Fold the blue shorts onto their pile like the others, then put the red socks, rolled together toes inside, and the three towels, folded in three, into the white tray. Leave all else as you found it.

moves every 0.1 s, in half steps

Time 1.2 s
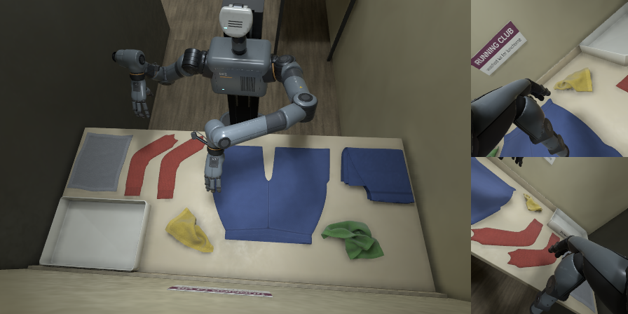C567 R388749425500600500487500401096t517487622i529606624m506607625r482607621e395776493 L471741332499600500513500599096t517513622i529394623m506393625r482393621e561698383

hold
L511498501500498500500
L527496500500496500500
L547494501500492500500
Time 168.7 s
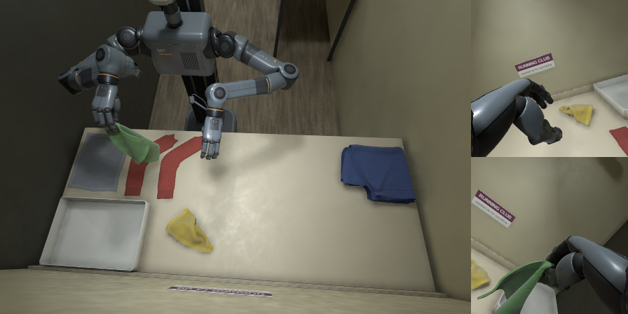C567 R394682357493587452487451414000t517547619i525559625m506558624r487553621e326703426 L466719351466588466482530594052t516487624i527419625m506419624r484419621e551716435

R558494478 L518476487500494530500e511506525
R561494478499504501500 L518476487500494530500i500499500e510504523
R559496479500506500500 L516474488500492530500e505512517
R558496478 L513476488501492528500
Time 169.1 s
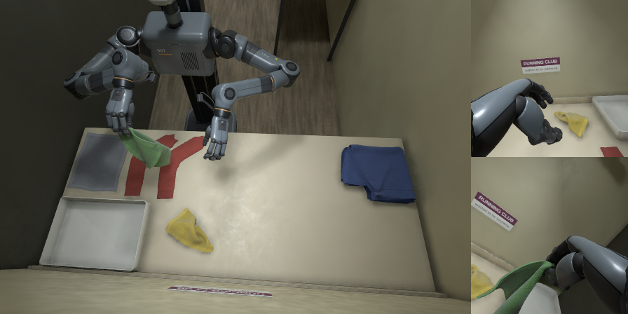C567 R405681353491587452484451414000t517547619i525559625m506558624r487553621e337699416 L468714348451579464473525593053t516488624i527418625m506418624r484418621e553718440

R558496478499504499500 L512478489500494527500
R558496478 L509478489500494527500t500501500m500499500r500499500
R558496478500504500500 L509476489501494526500
R558496478500504500500 L508476490500494524500i500499500
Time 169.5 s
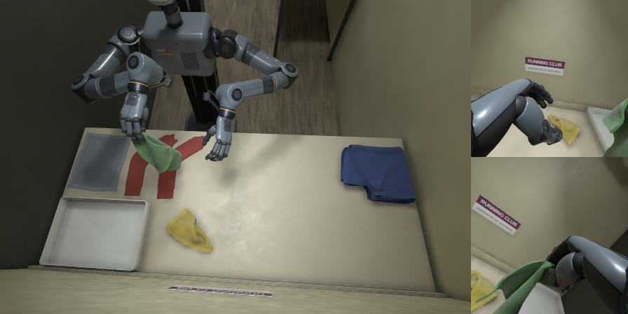C567 R418681348490587452482451415000t517547619i525559625m506558624r487553621e349696409 L470708346438568462464518592054t516488624i527418625m506418624r484418621e552722441

R558496478500504500500e553474482 L506476492500494524500
R558496478499504499500 L506478492500494524500
R558496478499504499500 L505478493500494524500
R556496479 L502478493499494523500
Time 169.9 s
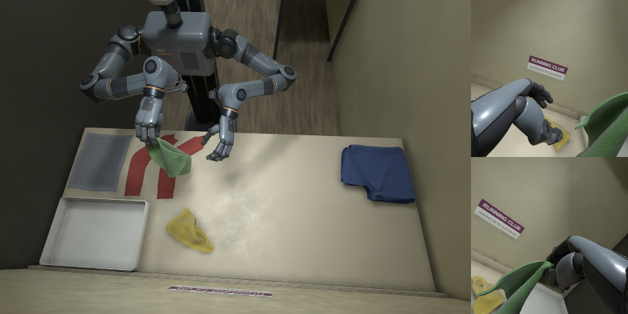C567 R432680342488587453479451415000t517547619i525559624m506558624r487553621e361691405 L471702344427555459457509590055t516489624i527417625m506418624r484418621e551726441

R546496483500502500500 L502482493500496518500
R535498488 L502486496501498513500
R516498494 L499492499498498507500
hold
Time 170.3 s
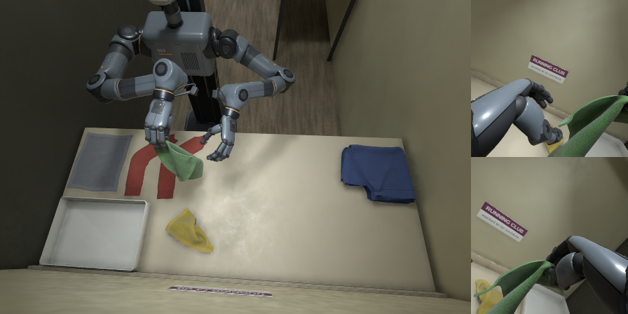C567 R438679339488587453478451415000t517547619i525559624m506558624r487553621e369689404 L472700342423548458454505589055t516489624i527417625m506418624r484418621e549729441

L497500503500500500500
hold
hold
hold
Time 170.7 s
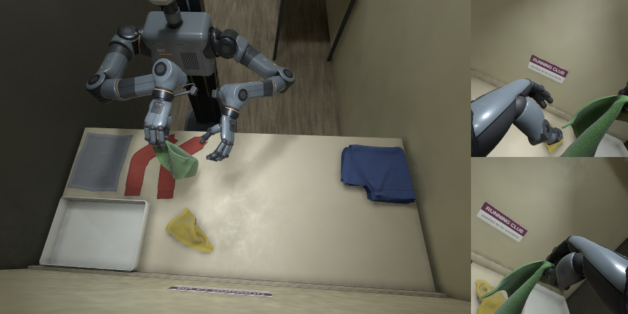C567 R438679339488587453478451416000t517547619i525559624m506558624r487553621e369689404 L471700343423548458455505589055t516489624i527417625m506418624r484418621e549729441

hold
hold
hold
hold
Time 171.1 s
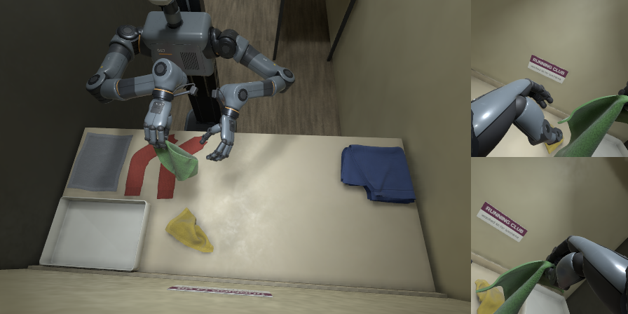C567 R438679339488587453478451416000t517547619i525559624m506558624r487553621e369689404 L471700343423548458455505589055t516489624i527417625m506418624r484418621e549729441

hold
R500500500500502500500
hold
hold
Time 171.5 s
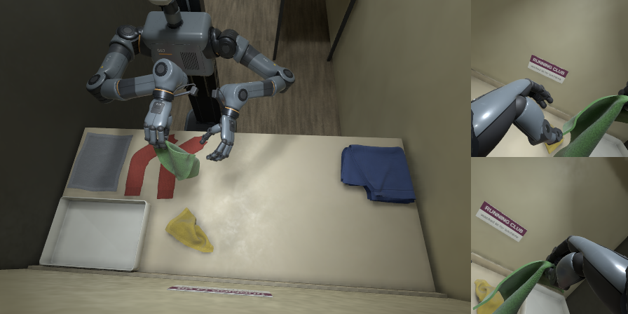C567 R438679339488587453477451416000t517547619i525559624m506558624r487553621e369689404 L471700343423548458455505589055t516489624i527417625m506418624r484418621e549729441

hold
hold
hold
hold
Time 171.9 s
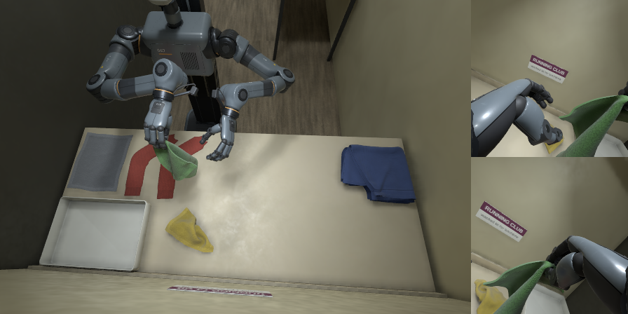C567 R438679339488587453477451416000t517547619i525559624m506558624r487553621e369689404 L471700343423548458455505589055t516489624i527417625m506418624r484418621e549729441

hold
hold
hold
hold
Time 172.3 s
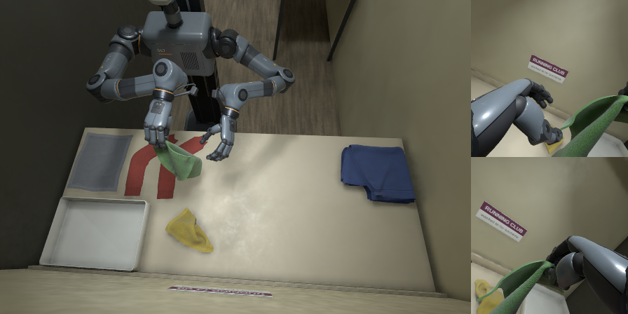C567 R438679339488587453477451416000t517547619i525559624m506558624r487553621e369689404 L471700343423548458455505589055t516489624i527417625m506418624r484418621e549729441

hold
hold
hold
hold
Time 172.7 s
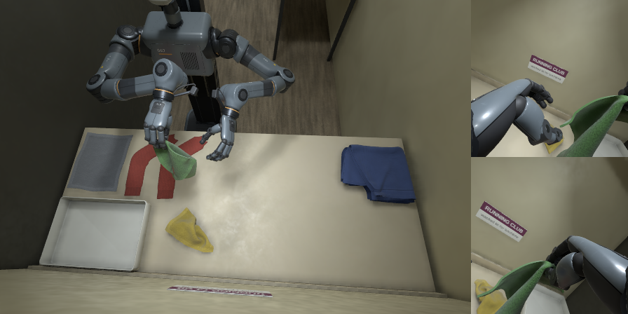C567 R438679339488587453477451416000t517547619i525559624m506558624r487553621e369689404 L471700343423548458455505589055t516489624i527417625m506418624r484418621e549729441

hold
hold
hold
hold
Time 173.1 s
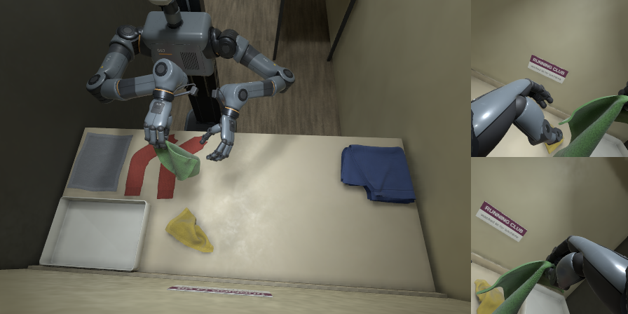C567 R438679339488587453477451416000t517547619i525559624m506558624r487553621e369689404 L471700343423548458455505589055t516489624i527417625m506418624r484418621e549729441

hold
hold
hold
hold
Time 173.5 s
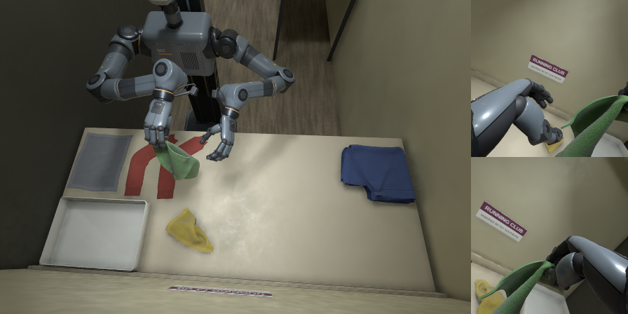C567 R438679339488587453477451416000t517547619i525559624m506558624r487553621e369689404 L471700343423548458455505589055t516489624i527417625m506418624r484418621e549729441

hold
hold
hold
hold
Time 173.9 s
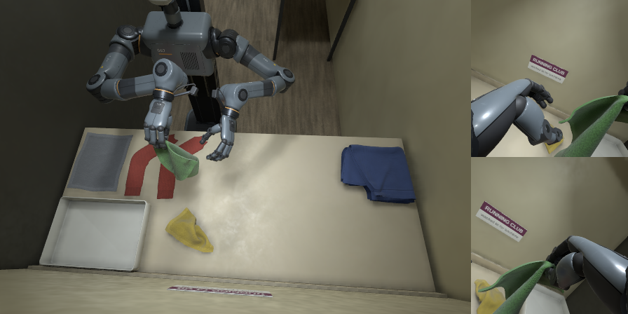C567 R438679339488587453477451416000t517547619i525559624m506558624r487553621e369689404 L471700343423548458455505589055t516489624i527417625m506418624r484418621e549729441

hold
hold
hold
hold
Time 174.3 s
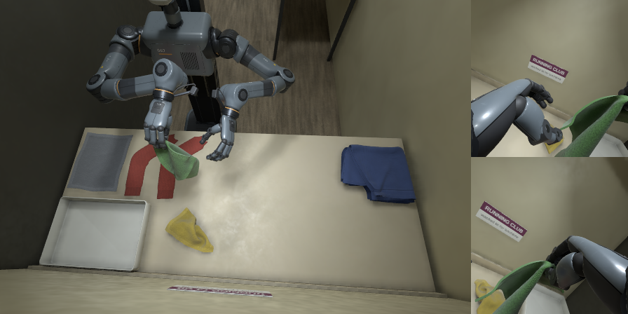C567 R438679339488587453477451416000t517547619i525559624m506558624r487553621e369689404 L471700343423548458455505589055t516489624i527417625m506418624r484418621e549729441

hold
hold
hold
hold
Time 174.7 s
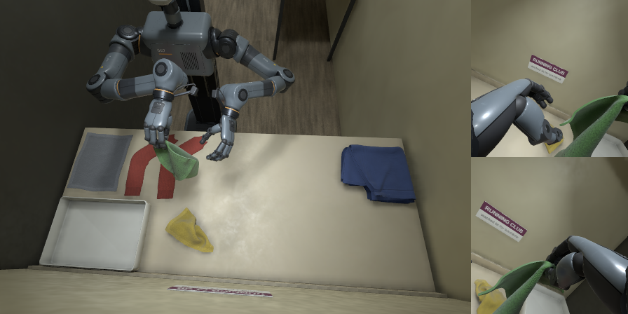C567 R438679339488587453477451416000t517547619i525559624m506558624r487553621e369689404 L471700343423548458455505589055t516489624i527417625m506418624r484418621e549729441

hold
hold
hold
hold
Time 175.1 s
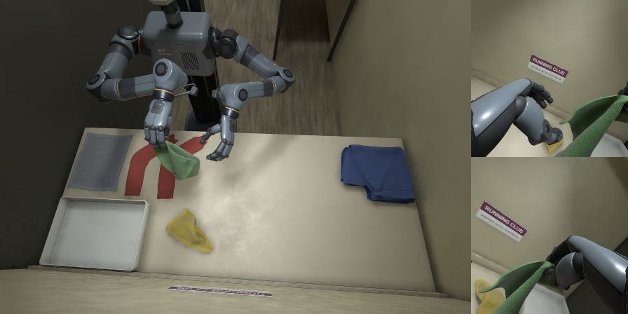C567 R438679339488587453477451416000t517547619i525559624m506558624r487553621e369689404 L471700343423548458455505589055t516489624i527417625m506418624r484418621e549729441

hold
hold
hold
hold
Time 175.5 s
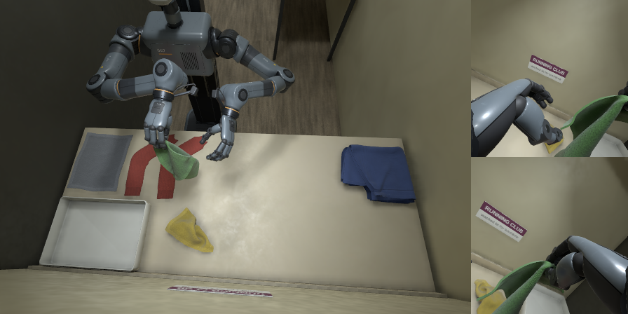C567 R438679339488587453477451416000t517547619i525559624m506558624r487553621e369689404 L471700343423548458455505589055t516489624i527417625m506418624r484418621e549729441

hold
hold
hold
hold
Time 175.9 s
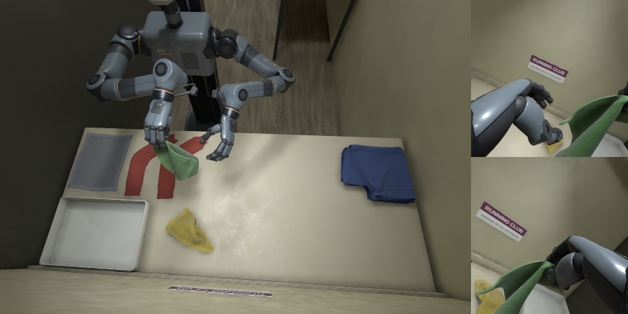C567 R438679339488587453477451416000t517547619i525559624m506558624r487553621e369689404 L471700343423548458455505589055t516489624i527417625m506418624r484418621e549729441

hold
hold
hold
hold
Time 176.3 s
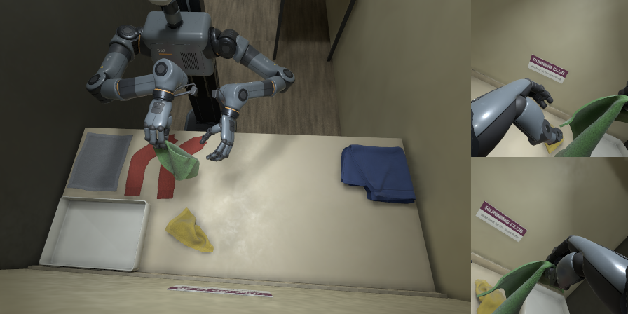C567 R438679339488587453477451416000t517547619i525559624m506558624r487553621e369689404 L471700343423548458455505589055t516489624i527417625m506418624r484418621e549729441

hold
L499500499i500501500
L494502497
L489506494t501498500i500502500m500502500r500502500
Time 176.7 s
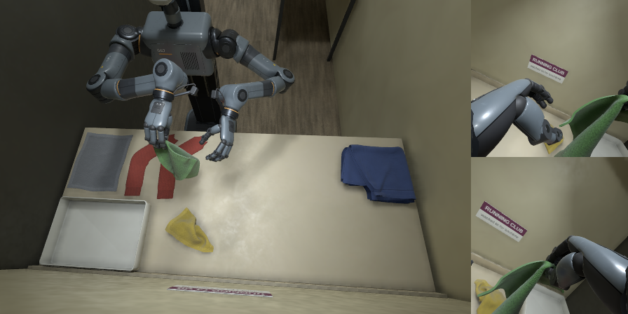C567 R438679339488587453477451416000t517547619i525559624m506558624r487553621e369689404 L471700342423548458455505589054t516489624i527418625m506418624r484418621e549729440

L484510488t501495500i500502500m500501500
L478514482t500498500i500502500m500502500
L475514482t500496500i500503500r500502500
L475514485t500490499i499507500m500504500r500503500
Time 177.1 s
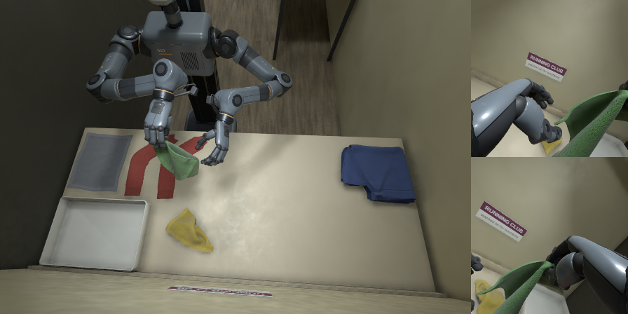C567 R438679339488587453477451416000t517547619i525559624m506558624r487553621e369689404 L466703339423548458455505589048t517484624i526421625m506420624r484420621e546730436

L475514485t500500499i500501500m500501500
L477514486t500493499i500504500m500503500r500503500
L477514486t500503500i500499500
L475516485t500501501i500501500r500502500e487504482
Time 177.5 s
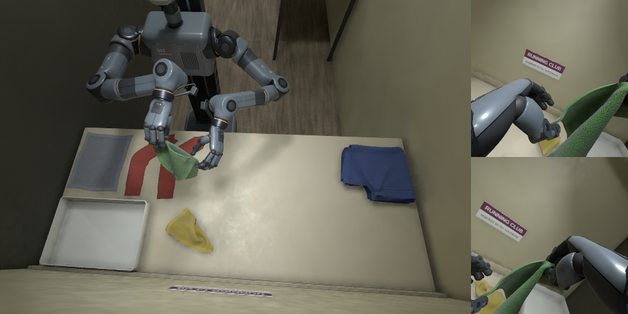C567 R438679339488587453477451416000t517547619i525559624m506558624r487553621e369689404 L461706335423548458455505589040t517480623i526424625m506423624r485423621e543732432

L474516486m500502500
L475514487i500501500m500502500r500501500
L481512490t500496500i500502500m500501500
L486508494t500499500i500501500
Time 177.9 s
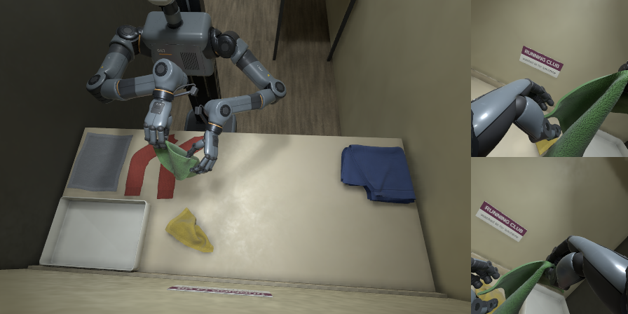C567 R438679339488587453477451416000t517547619i525559624m506558624r487553621e369689404 L456709333423548458455505589039t517480624i526426625m506425624r485424621e539734429

L493504495
Li500499500
Lt500501500
hold
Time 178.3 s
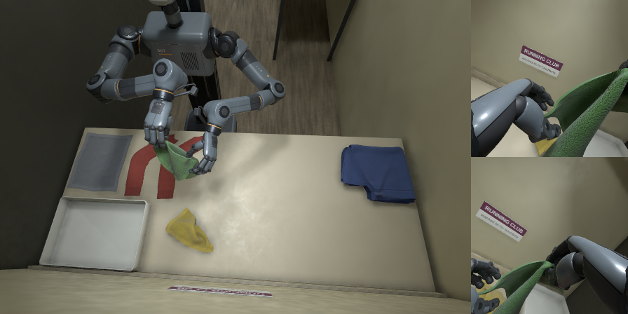C567 R438679339488587453477451416000t517547619i525559624m506558624r487553621e369689404 L455710332423548458455505589040t517481624i526425625m506425624r485424621e539734428

hold
Lt500499500
Lr500504500
Lt501490498i500505499m500503499
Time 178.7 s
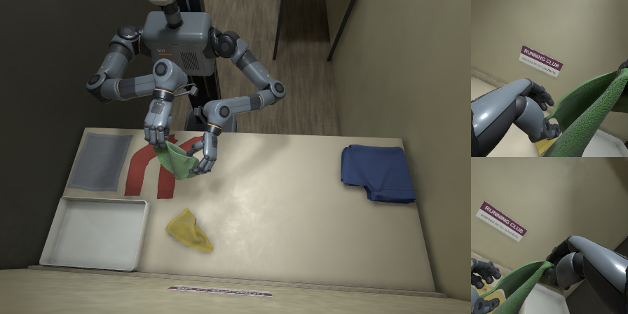C567 R438679339488587453477451416000t517547619i525559624m506558624r487553621e369689404 L455710332423548458455505589040t517481624i526425625m506425624r485425621e539734428

Lt500497500i500503500m500502500r500502500
Lt500494499i500503500m500502500r500502500
Lt501484496i499509498m500505499
Lt500501500i500501500m500500501r500502500
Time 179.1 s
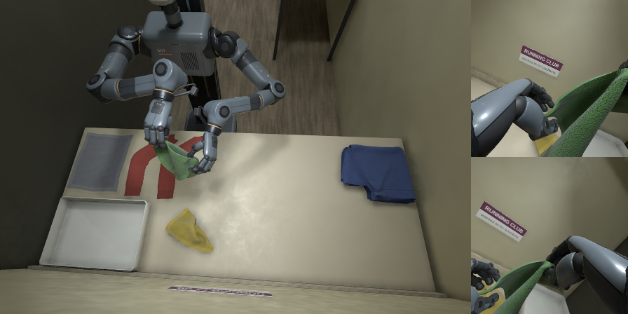C567 R438679339488587453477451416000t517547619i525559624m506558624r487553621e369689404 L455710332423548458455505589020t517467621i525433623m506429624r485429621e539734428

Lt501494499i500504500m500502500r500504500
Lt499506502i500499501r500502500
Lt500501501r500502500
Lt501489497i500506498m500505499
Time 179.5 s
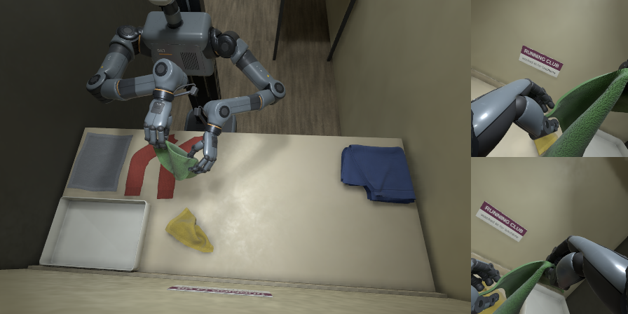C567 R438679339488587453477451416000t517547619i525559624m506558624r487553621e369689404 L455710332423548458455505589024t517471623i525433624m506430624r485432621e539734428

Lt500503501i500500501m500502501
Lt500499500i500501500m500500501r500504500
Lt500492498i500505499m500502499r500505500
Lt499501501i500503500m500505500
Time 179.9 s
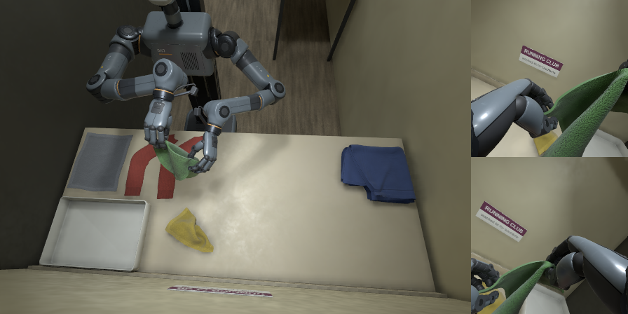C567 R438679339488587453477451416000t517547619i525559624m506558624r487553621e369689404 L455710332423548458455505589012t517464622i525438623m506433624r486436621e539734428

Lt500496499i500503499m500503499r500503500
Lt502486495i499508498m500506499r500500501
Lt500502501i500498501m500500501
Lt500499500i500500501m500501500r500503500
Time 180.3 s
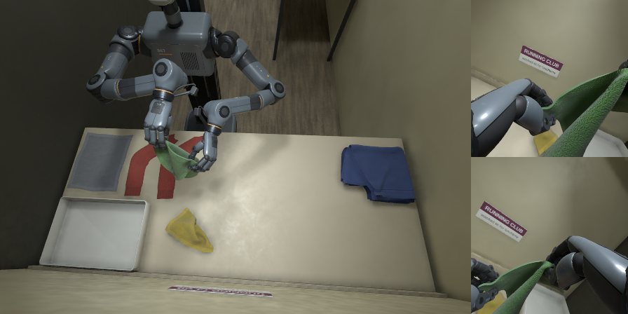C567 R438679339488587453477451416000t517547619i525559624m506558624r487553621e369689404 L455710332423548458455505589007t517461621i525439624m506437624r486437621e539734428

Lt500496499i500503499m500502499r500505500
Lt499506502i500498501m500500501r500502500
Lt499505502i500501501m500503501r500501500
Lt500506502i500497501m500498501r500502500
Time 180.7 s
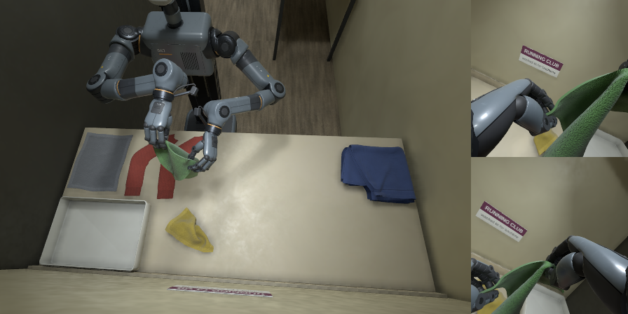C567 R438679339488587453477451416000t517547619i525559624m506558624r487553621e369689404 L455710332423548458455505589009t517465623i525439625m506439625r486440621e539734428

Lt501489497i500506498m500503499r500503500
Lt503478492i499512496m500506497r500503500
Lt500498501i500503501m500505500r500505500
Lt499507502i500497501m500503501r501506500
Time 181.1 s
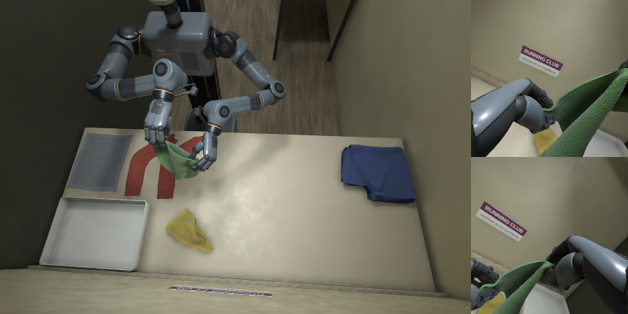C567 R438679339488587453477451416000t517547619i525559624m506558624r487553621e369689404 L455710332423548458455505589000t517459622i524442624m506442624r487444621e539734428

Lm500503501r501506500
Lm500505500r501506499
Lm500505500
Li500499500m500505500
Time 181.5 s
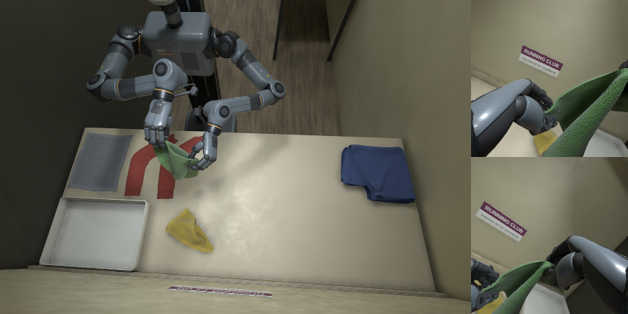C567 R438679339488587453477451416000t517547619i525559624m506558624r487553621e369689404 L455710332423548458455505589006t516465623i525439625m506447625r487452621e539734428

Lm500505500
Lt501498500i500501500m500501500r500497500
Lt502483494i499509497m500504497
Lt504470487i499516494m500508495r500498500
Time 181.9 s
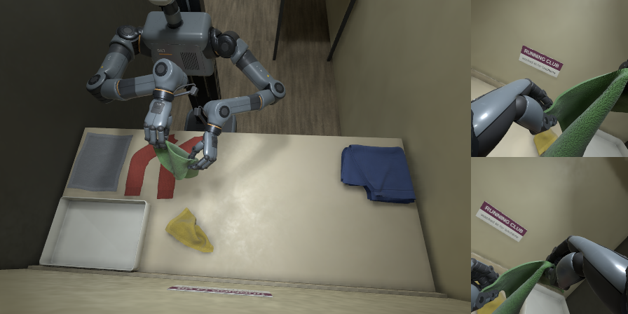C567 R438679339488587453477451416000t517547619i525559624m506558624r487553621e369689404 L455710332423548458455505589002t517463623i525441624m506448625r487450621e539734428

Lt505465482i498518492m500511493
hold
Lt504469484
Lm500512494r500501500
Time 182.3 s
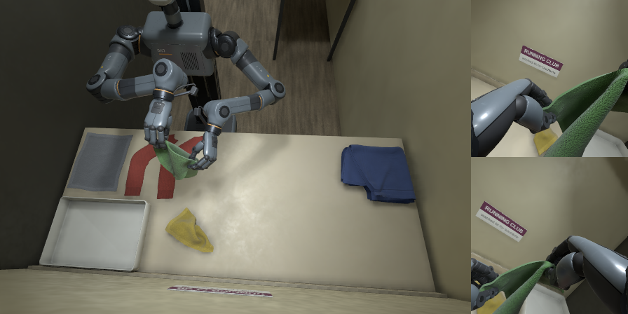C567 R438679339488587453477451416000t517547619i525559624m506558624r487553621e369689404 L455710332423548458455505589000t518458622i524443623m506448625r487449621e539734428

Li499517493
hold
Lt504469483m500513493r500501500
hold
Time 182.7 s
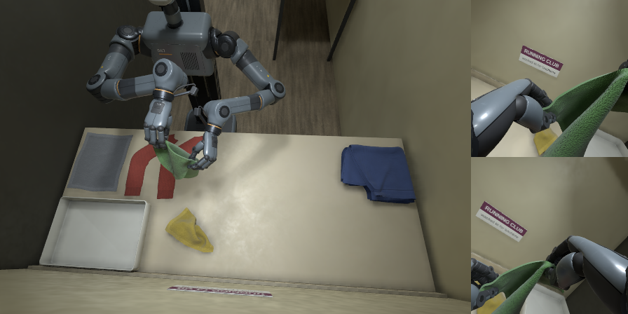C567 R438679339488587453477451416000t517547619i525559624m506558624r487553621e369689404 L455710332423548458455505589000t517459622i524443623m506448625r487450621e539734428

Li499518492
hold
hold
hold
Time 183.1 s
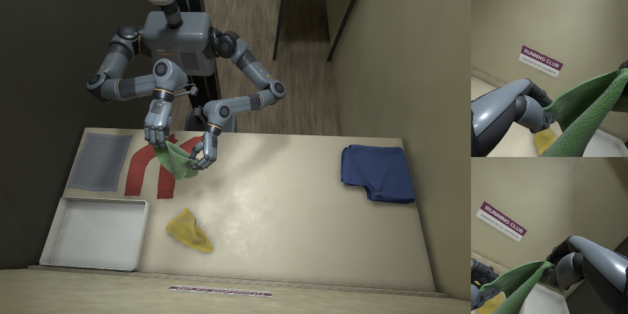C567 R438679339488587453477451416000t517547619i525559624m506558624r487553621e369689404 L455710332423548458455505589000t517459622i524443623m506448625r487451621e539734428

hold
hold
hold
hold
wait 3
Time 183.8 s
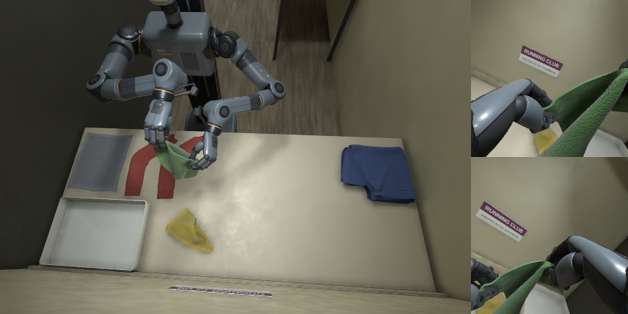C567 R438679339488587453477451416000t517547619i525559624m506558624r487553621e369689404 L455710332423548458455505589000t517459622i524443623m506448625r487451621e539734428

hold
hold
hold
hold
hold
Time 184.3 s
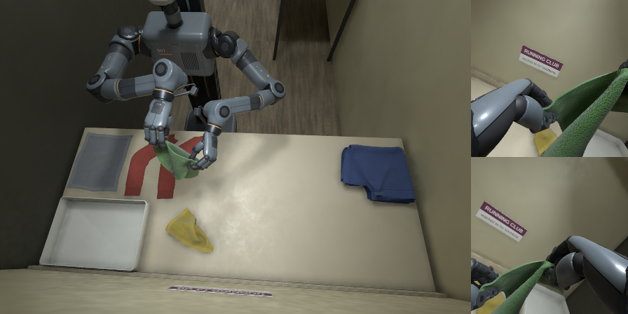C567 R438679339488587453477451416000t517547619i525559624m506558624r487553621e369689404 L455710332423548458455505589000t517459622i524443623m506448625r487451621e539734428

R499502501500496500500 L504496502499504496500
R496504501500492500500 L510494502496508490500
R493508501503490500500 L514490501494512484500
R492512500503488500500 L517488501494514478500
